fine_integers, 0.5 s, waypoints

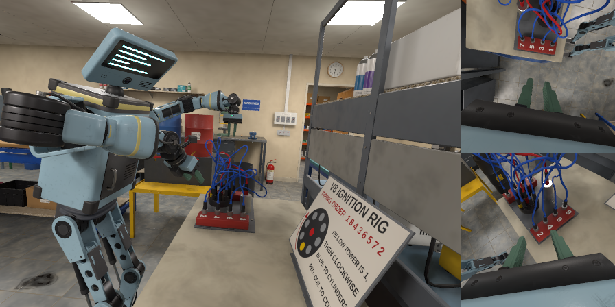R 425 -134 221, 32 63 -70, 89 -45 0, 50. L 516 401 352, -1 -26 -96, -100 7 -1, 21. Base. Camera 610 -932 455, -7 98 -16, 100 8 5
42483,-13364,22115,-21943,-13562,-9171,5032,51646,40114,35180,20071,-21485,2820,2129,0,0,0

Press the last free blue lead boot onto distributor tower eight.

44239,-18474,21657,-19878,-15104,-8843,5032,51653,40104,35088,20069,-21480,2800,2129,17,-17,1
